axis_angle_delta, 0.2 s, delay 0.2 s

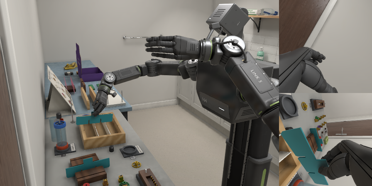R 568 -356 1035, 65 3 -76, 0 100 4, 1, tips 13 31 104, 20 44 106, 5 45 105, -8 34 53, -18 33 48. L 464 145 1434, 52 -84 -15, -83 -46 -30, 81, tips 13 10 103, 18 -89 104, 3 -89 105, -11 -90 102, -24 -88 86. Base. Camera 794 810 1535, -35 -88 -32, -93 38 0

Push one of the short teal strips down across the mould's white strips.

right position: -4.2 -6.3 -2.6; rotation: 0.60 0.01 -0.80 8.0; gripper: 0.0; thumb: 0.0 0.2 -0.1; index: -0.1 -0.2 -0.1; middle: 0.0 0.0 0.0; ring: 0.0 0.0 0.1; little: 0.0 0.0 0.0
left position: 0.0 0.0 0.0; rotation: -0.32 -0.71 0.62 0.1
base: 0.0 0.0 0.0
